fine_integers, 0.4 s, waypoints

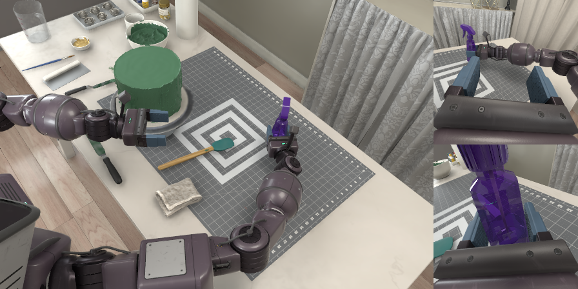R 885 -626 92, 96 26 -7, 26 -97 1, 55. L 635 -294 292, 20 -98 0, -98 -20 -2, 75. Camera -8 -538 1074, 62 9 -78, 20 -98 5
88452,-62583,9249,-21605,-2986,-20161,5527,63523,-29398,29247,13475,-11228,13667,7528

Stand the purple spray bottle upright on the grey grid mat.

88802,-62953,7243,-21661,-2970,-20178,4589,63482,-29354,29272,13469,-11224,13670,7528
